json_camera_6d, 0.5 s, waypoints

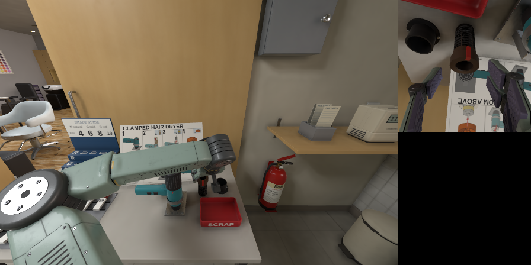R 20 176 551, -14 52 84, -97 11 -22, 68. Camera 1316, 0 -91 -42
{"arm": {"position": [0.020, 0.176, 0.551], "rotation": [0.206, 0.847, -0.490, -0.969, 0.107, -0.223], "gripper": 0.068}}

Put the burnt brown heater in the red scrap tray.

{"arm": {"position": [0.013, 0.197, 0.583], "rotation": [0.199, 0.848, -0.491, -0.971, 0.104, -0.216], "gripper": 0.058}}
